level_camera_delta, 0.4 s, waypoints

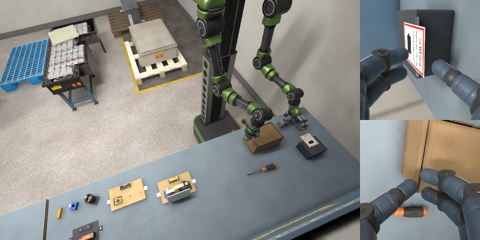R 377 1008 564, 28 94 20, 77 -34 54, 3, tips 0 -12 146, 12 9 147, -12 8 147. L 749 1096 662, 24 41 -88, -6 91 41, 25, tips 0 22 145, 12 -21 147, -12 -21 147. Base. Camera 1196, -6 82 58, 100 7 0

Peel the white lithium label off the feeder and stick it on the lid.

R500500500500500500497t500508498i500493498m500493498 L511510493490488503499t500500500i500500500m500501500
